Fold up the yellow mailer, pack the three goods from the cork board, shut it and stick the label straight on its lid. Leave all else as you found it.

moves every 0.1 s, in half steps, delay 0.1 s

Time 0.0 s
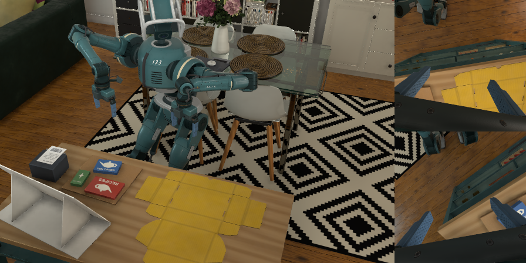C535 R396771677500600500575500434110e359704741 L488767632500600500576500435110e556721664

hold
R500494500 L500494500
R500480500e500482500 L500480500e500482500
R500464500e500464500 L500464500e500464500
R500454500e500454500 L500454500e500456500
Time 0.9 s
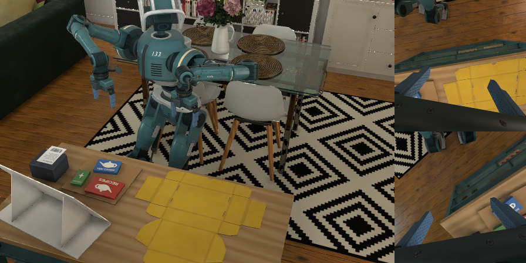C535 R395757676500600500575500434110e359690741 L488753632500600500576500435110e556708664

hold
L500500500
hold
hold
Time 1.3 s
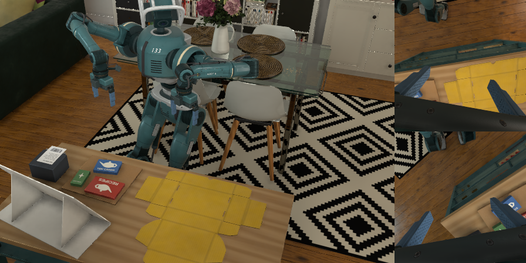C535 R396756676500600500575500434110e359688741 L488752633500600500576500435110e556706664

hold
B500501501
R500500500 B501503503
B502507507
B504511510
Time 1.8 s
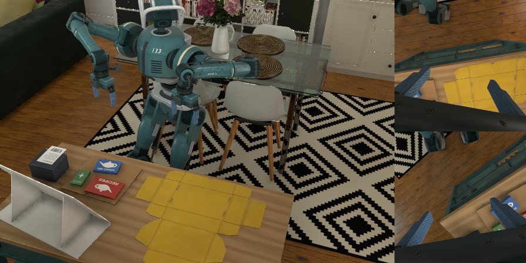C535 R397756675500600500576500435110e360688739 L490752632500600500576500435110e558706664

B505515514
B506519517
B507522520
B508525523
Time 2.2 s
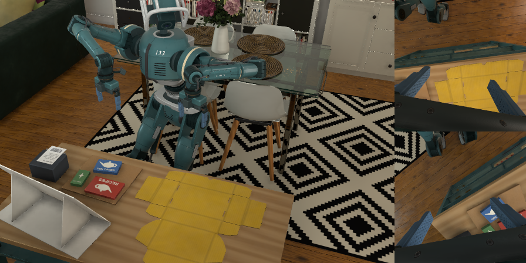C535 R406756665500600500579500439110e365688726 L501752626500600500579500439110e566706662

B508527526
B509530529
B510532531
B510535532
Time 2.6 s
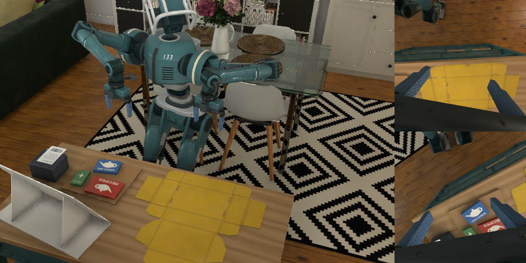C535 R421756649500600500584500446110e375688707 L519752619500600500584500446110e581706660

B510536533
B511537534
B511538536
B511538536
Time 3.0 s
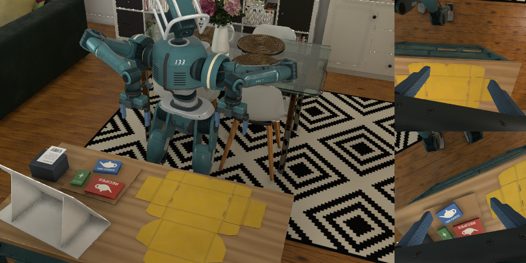C535 R442756631500600500589500455110e390688684 L543752611500600500589500455110e600706659

B512539537
B512538536
B511538535
B511537534
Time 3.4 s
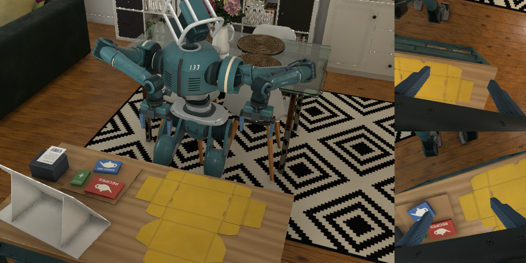C535 R466756615500600500594500465110e409688662 L568752606500600500594500466110e620706660

B510535533
B510533532
B510532530
B509529527
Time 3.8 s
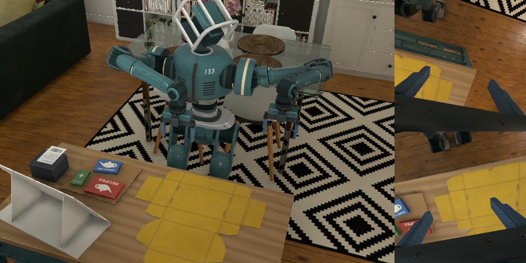C535 R488756603500600500597500475110e427688644 L591752605500600500597500475110e637706663

B508526524
B507523522
B506520519
B505517516
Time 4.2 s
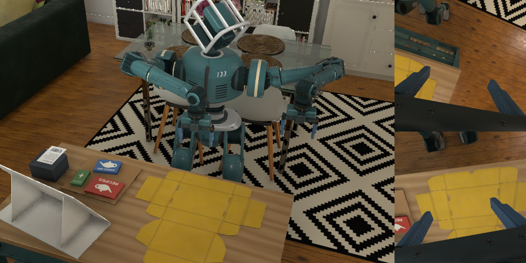C535 R505756596500600500598500481110e440688633 L607752605500600500598500482110e649706666

B504513513
B503509509
B502506505
hold
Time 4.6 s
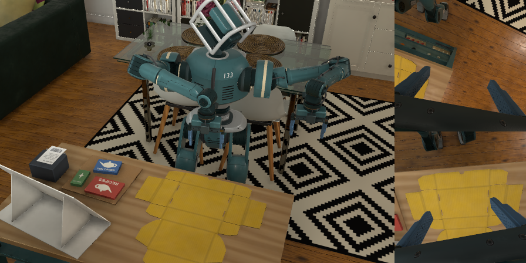C535 R512756593500600500599500484110e446688628 L613752605500600500599500484110e654706668

hold
hold
hold
hold
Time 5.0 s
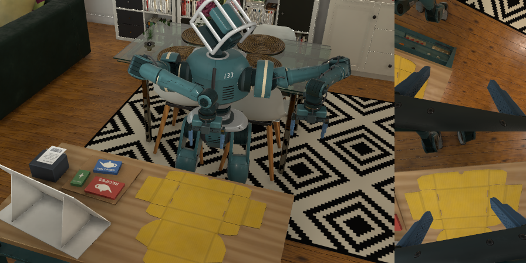C535 R511756593500600500599500484110e446688629 L613752605500600500599500484110e654706668

hold
R502500501
R507502504501502496500
R518502507503506490500
R528504511506512484500
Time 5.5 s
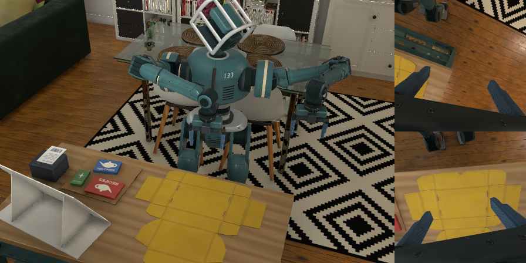C535 R513757594503600501599498483110e446689628 L613752605500600500599500484110e654706668

R539504515508516478500
R553500519512522471500e493512496
R561496524516526466500e491514495
R570490526523532461500e488522492
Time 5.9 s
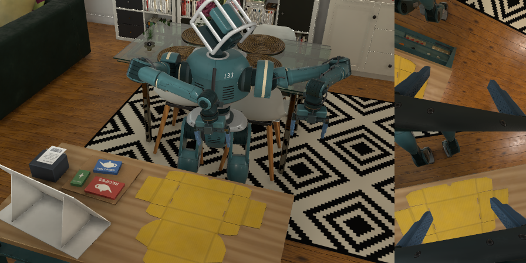C535 R523757597521597507593482468110e444692627 L613752605500600500599500484110e654706668

R576482525526538457500e484528491
R580470526535544453500e484532491
R581456522540546450500e481534492
R579444515547552448500e480536493
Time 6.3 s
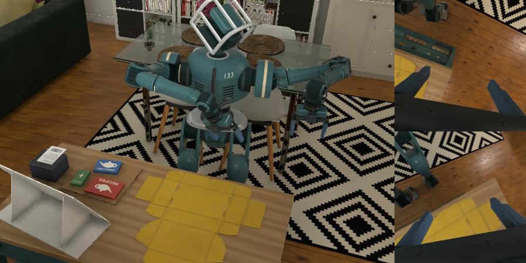C535 R540752603555582516569466437110e441699625 L613752605500600500599500484110e654706668

R574430506558556447500e480540493
R565420492567558447500
R551412478574560445500
R534408460583562442500
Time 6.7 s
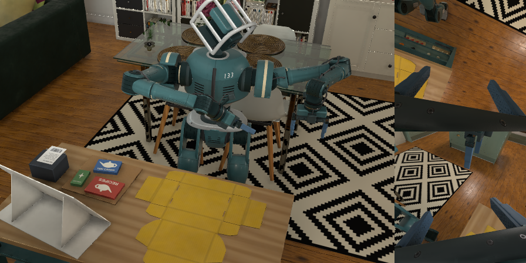C535 R555736603588546514523484404110e436707624 L613752605500600500599500484110e654706668

R513410442592562445500
R493420425599560443500
R473436411605560442500
R453458402608558442500
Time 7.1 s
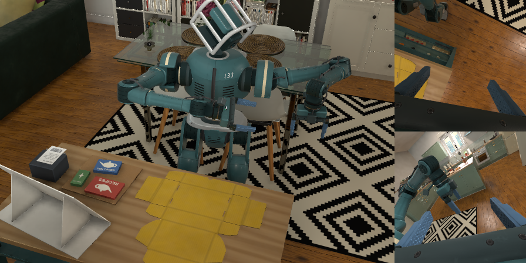C535 R556718589599505486486552416110e431718624 L613752605500600500599500484110e654706668

R435484400609556440500
R420512400609556440500e478558510
R408540408610554442500e477552515
R403566422608554442500e479552516
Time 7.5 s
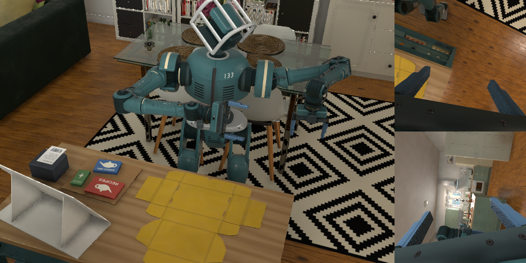C535 R541716567582494442500599489110e426730627 L613752605500600500599500484110e654706668

R399590440606556443500e480550517
R398606463603558444500e482544518
R400616485600560448500e483542520
R406620509594558454500e485544521
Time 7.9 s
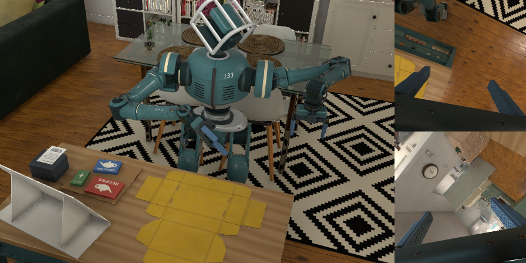C535 R519737557553522418550570552110e421740631 L613752605500600500599500484110e654706668

R412622530590558459500
R420614550585558465500
R428604565580558471500
R435592576575556477500e489532522
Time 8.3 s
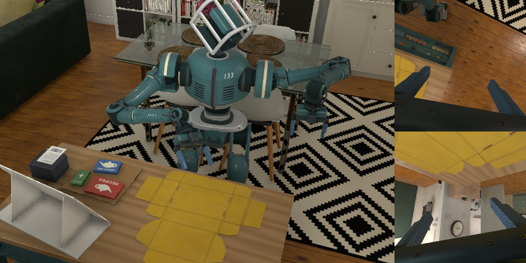C535 R500763565531563429587512548110e417748637 L613752605500600500599500484110e654707668

R440578583567552483500e490534523
R446566588563548488500e492530522
R451552585556544493500e490524521
R457540581549540498500e493518518
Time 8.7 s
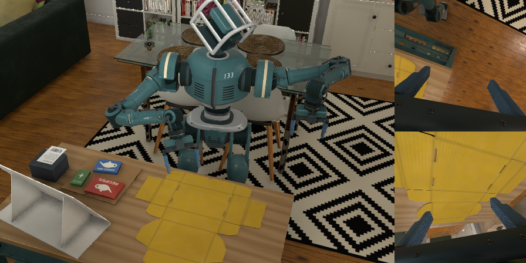C535 R487779584518589458598485510110e415755642 L613752605500600500599500484110e654706668

R462530575544534501500e494518516
R467522566539528504500e497516513
R472516558533524505500e498514511
R475510547526520504500e498514511
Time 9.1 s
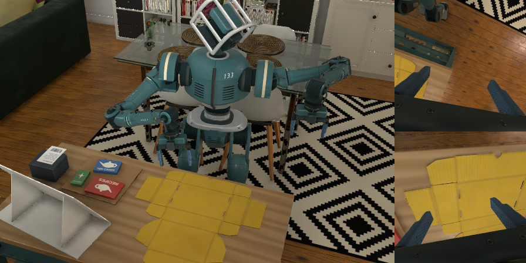C535 R479785600510598485597487481110e414758646 L613752605500600500599500484110e654706668

R480506538520514504500
R486504525515510505500
R493502515509506502500
R496502507
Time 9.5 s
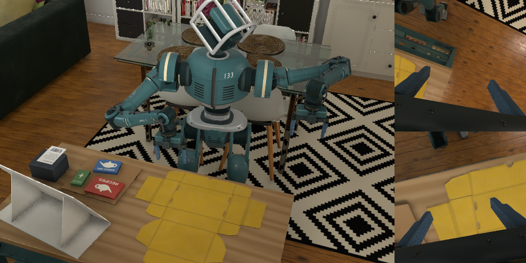C535 R475786607507600497595493470110e413760647 L613752605500600500599500484110e654706668

hold
hold
hold
L500502500
L500506497
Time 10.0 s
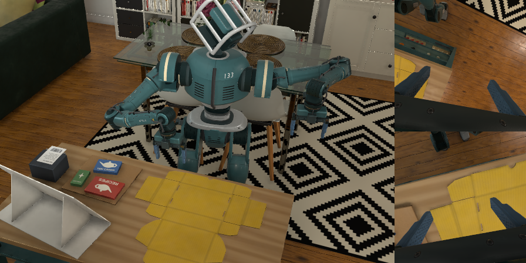C535 R475786608507600498595493469110e413760647 L613752605500600500599500484110e654706668

L498512493500498503500e505522491
L495522488500496506500e507538482
L492530482501496508500e507548477
L487538478502498510500e505556470
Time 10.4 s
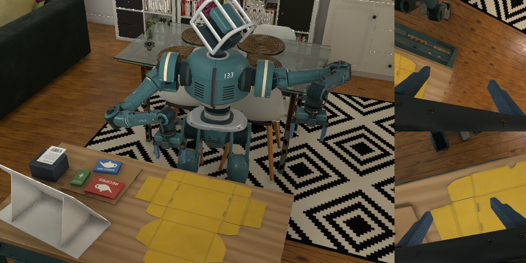C535 R475786608507600498595493469110e413760647 L612757602497600500599503487110e655713665

R500500500 L480544475503498508500e503566463
L471550472503498508500e496572455
L461554469503498508500e492578448
L449554467503500508500e481580442
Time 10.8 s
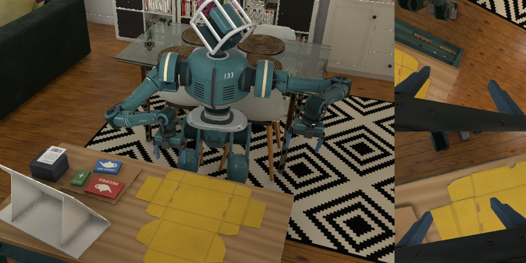C535 R475786608507600498595493469110e413759647 L606768597490599503599511488110e654729655

L438554465503504505500e471576433
L428552465503506505500e462570431
L418546467502506504500e453566428
L413540470500508500500e445558426
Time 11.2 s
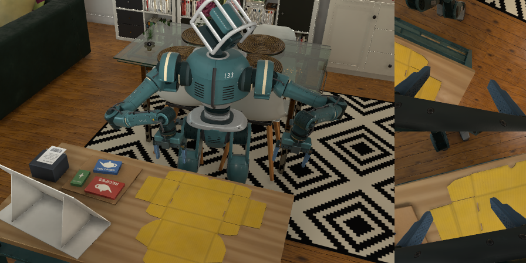C535 R475786608507600498595493469110e413760647 L590779589486599506598515485110e646745640

L410534473500510497500e439550430
L407526476497510497500
L411520481495510496500
L415514485495510496500
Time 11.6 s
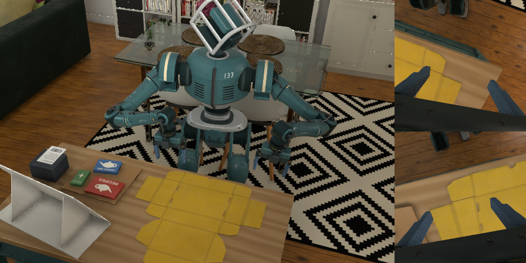C535 R475786608507600498595493469110e413760647 L570785584489599506597512477110e632755625

L425508489495510496500
L436504492495510496500
L451502495495508496500
L464500499496504499500
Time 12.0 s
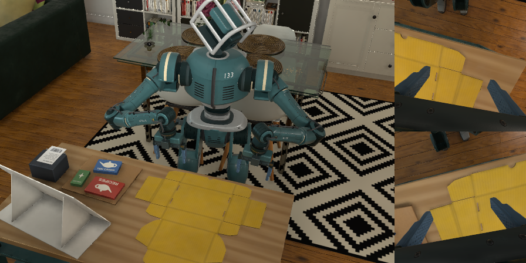C535 R475786608507600498595493469110e413760647 L556786582493600504595508470110e620758616

L477500499497502500500
hold
hold
hold
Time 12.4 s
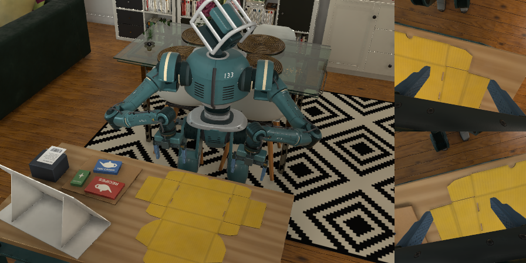C535 R475786608507600498595493469110e413760647 L553786582493600502595507469110e618758615

R502528501500500500487e492496506 L500530500500500500487e513490503
R502556501500500500473e485492511 L500560500500500500473e522488508
R502564501e488502514 L500570500e515502513
R503564503500500500472e497514516 L498570499500500500471e507516514
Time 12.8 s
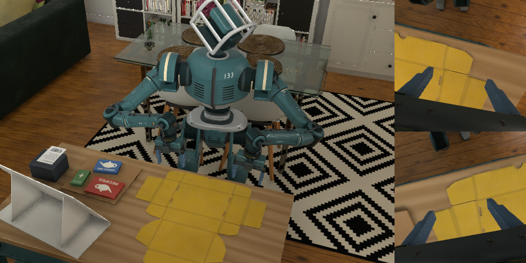C535 R475795608507600498595493469089e411759649 L553796582493600502595507469090e621757617

R502566504 L498570499
R503562503499500502500 L498566499
R504550501 L499552502
R504536501 L497536503
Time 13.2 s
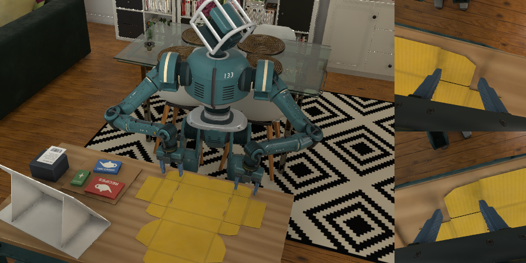C535 R476809608506600498595494469070e412764652 L552810582494600503595507469070e621762619

R501518498 L497518500
hold
hold
R507510498 L490512505
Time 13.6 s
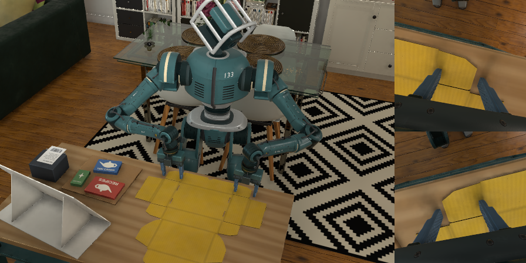C535 R476809608505600498595495469070e412764652 L552811582495600501595505469070e620762619

R514510496 L485510508
R518508494 L481510510
R521506494 L477506512
R518496494 L478496510
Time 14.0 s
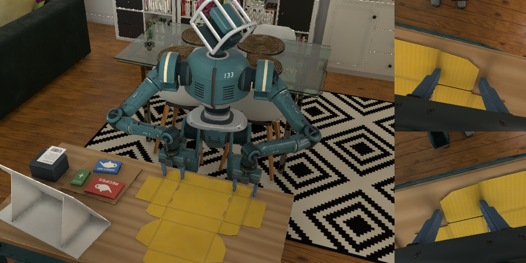C535 R478810608503600498595496469072e414765650 L550811583496600501595504469072e619763618

R514484496 L486484507503500508500
R511466496495500485500 L489468504504500514500
R514456496491500477500 L486458507506500524500
R517452496491500471500 L481452507508500531500
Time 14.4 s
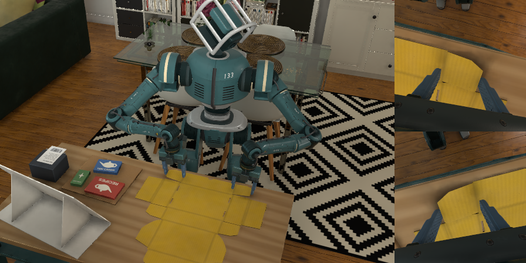C535 R479804607511599496594488469072e412764652 L549805584488599503595512470072e621762619

R524452494489500467493 L477452509511502533493
R525454492489500464500 L474456509511502533500
R528460492489498464490 L474462509510500535488
R531470492489498467500 L472470511511502533500
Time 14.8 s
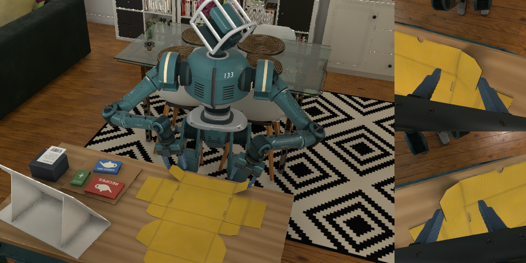C535 R483794606533594489589465471061e407762657 L545795585466594510589535471071e624761621

R533478489491500471494 L468476512511502530484
R536486489492500472500 L463484513509500526500
R539494488493500478495 L461494514509500521486
R540506487496500486500 L459506515507502514500
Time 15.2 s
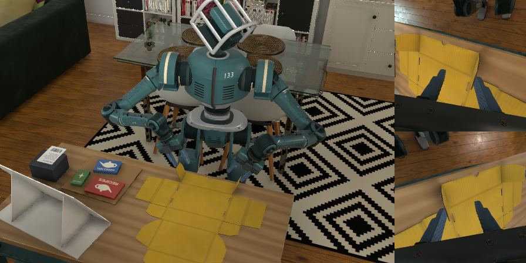C535 R489789604549585483581448474049e407764660 L539790587451586515581552473050e624763622

R543518487500500494496 L459516515503500505495
R537534487502500501500 L463532513
R530540489502500504495 L468540510500500497495
R525536492502500504500 L475536508498500496500
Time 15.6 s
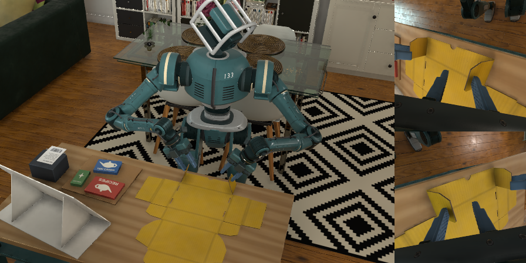C535 R497794601550585484581448474040e413768655 L531795590450585516581553474040e620767621

R520538496502500507495 L482538506498500493495
R513536498 L489538504
R508534497 L492534503
R507530498 L493530502
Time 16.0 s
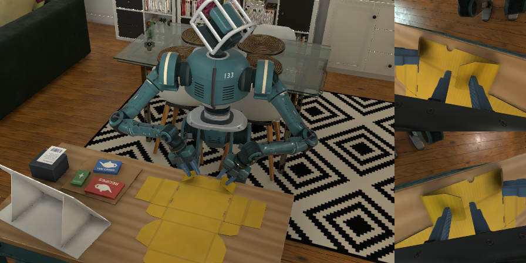C535 R500802601547587484582450473035e416771654 L528803591452587516582550473034e617769622

R504528498500498500500 L493526502
R494518498500492500500 L489518507500492500500
R484508494500484500500 L487508512500482500500
R478506492500480500500 L483506517500480500500
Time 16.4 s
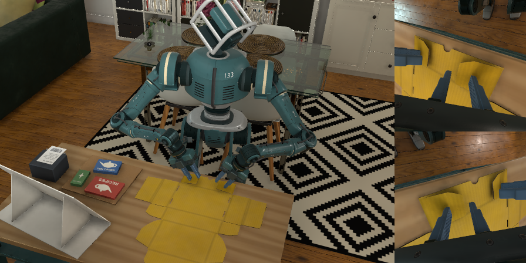C535 R500805600548587487584450478034e416772654 L526806592451587511584550478034e617771623

R478506492500482500500 L481506516503482500500
R484506494500488500500 L488506511503488500500
R493500496 L495502506
R489476498e490482494 L505476504
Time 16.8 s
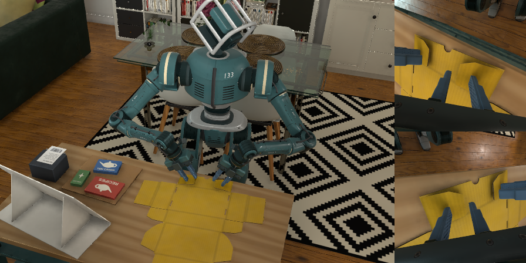C535 R497805600550586492585450486034e415770654 L524806594451587507586549486034e617772624

R480448502500500503506 L516448500501500498506
R473436504501500508500 L527438496498500493500
R469438505503500515509 L532440496499500486507
R473438504503500521500 L527440496498500480500
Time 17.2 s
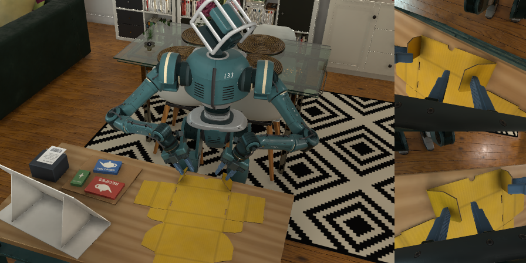C535 R491793600544590493588456486044e412763651 L529794593456589507588545486045e619767621

R477440496503500524506 L522440490497500476505
R467462461505500522500 L521462454497502476500
R452488424503500518505 L522488413497500482506e472464463
R444506405503500515500 L521504392499500486500e470468467
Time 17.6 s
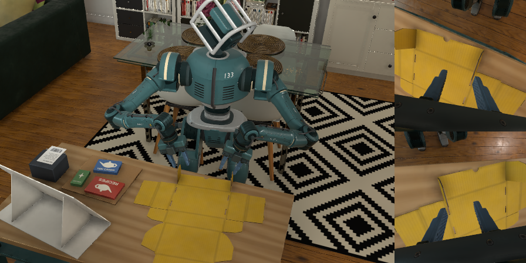C535 R484784592529596495594471485056e415756643 L534786583471596504594529485056e613759612

R446514404503500515505 L521512389497500485505
R448520403503500515500 L520518391496500486500
R448526403501500517505 L519524392496500486505
R450528405501500517500 L519528392496500486500
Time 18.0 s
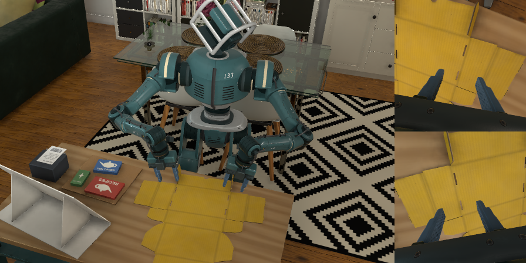C535 R472788571518598498597482484066e422751634 L538789560482598504597519484066e604753606

R450528407500500516504 L517528394495500485504
R453526413501500514500 L516524398495498485500
R460522424500500513500 L513520414496498489500
R477514454 L507514448495500493500
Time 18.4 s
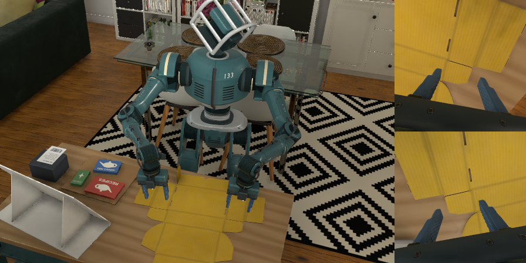C535 R462793553508600500598492484070e435745624 L542794539492600502598508485070e588746600

L503506481
hold
R498500499499500502500
L500502500500500500500
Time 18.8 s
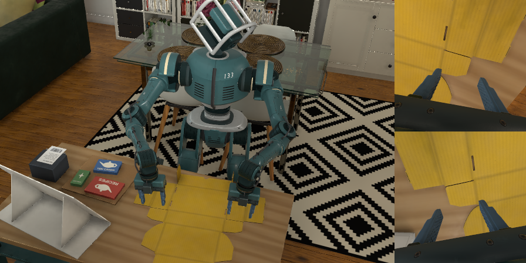C535 R461794551507600499598493484070e437745623 L542795537493600501599507484070e587746600

hold
R502504501 L500504500
R503526503500502500500 L496526499500502500500
R500548503500504500500 L490548497500504500500
